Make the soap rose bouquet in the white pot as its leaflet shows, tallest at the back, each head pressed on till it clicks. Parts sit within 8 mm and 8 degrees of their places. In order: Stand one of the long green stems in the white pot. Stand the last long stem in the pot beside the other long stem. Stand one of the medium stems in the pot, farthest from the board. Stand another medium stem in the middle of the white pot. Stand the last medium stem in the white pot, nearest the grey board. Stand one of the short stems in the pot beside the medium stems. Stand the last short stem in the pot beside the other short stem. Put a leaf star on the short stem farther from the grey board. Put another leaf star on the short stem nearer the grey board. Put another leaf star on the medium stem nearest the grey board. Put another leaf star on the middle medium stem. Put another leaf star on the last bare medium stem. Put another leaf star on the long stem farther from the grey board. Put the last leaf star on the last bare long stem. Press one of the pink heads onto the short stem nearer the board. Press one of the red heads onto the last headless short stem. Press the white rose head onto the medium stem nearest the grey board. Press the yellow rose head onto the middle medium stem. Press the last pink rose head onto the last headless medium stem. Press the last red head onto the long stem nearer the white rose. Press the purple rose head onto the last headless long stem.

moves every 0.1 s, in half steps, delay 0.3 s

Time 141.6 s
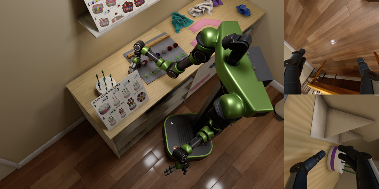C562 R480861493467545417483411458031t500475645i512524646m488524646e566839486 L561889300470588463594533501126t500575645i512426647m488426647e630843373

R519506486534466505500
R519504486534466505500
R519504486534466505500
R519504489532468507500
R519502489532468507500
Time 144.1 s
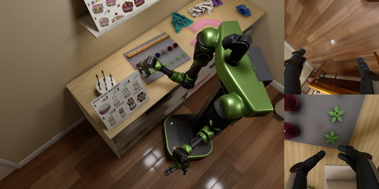C562 R507868495504600498578496438031t500475645i512524646m488524646e595847467 L561889300470588463594533501126t500575645i512426647m488426647e630843373

hold
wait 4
R506508508500502500500
R511518515
R517530520
R517536520501502502500
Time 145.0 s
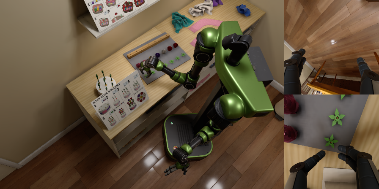C562 R509869496502600498580497440031t500475645i512524646m488524646e598847466 L561889300470588463594533501126t500575645i512426647m488426647e630843373

R513538515
R507534507
R504524502
R503512500
R503502500500500500500
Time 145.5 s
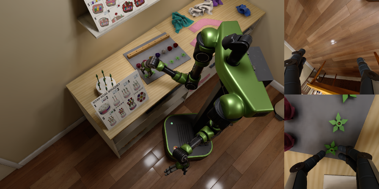C562 R511875500502600498579497439031t500475645i512524646m488524646e602847465 L561889300470588463594533501126t500575645i512426647m488426647e630843373

R503500500
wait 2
Rt500504500i500495500m500496500
hold
Rm500496500
Rt500504500i500495500m500496500
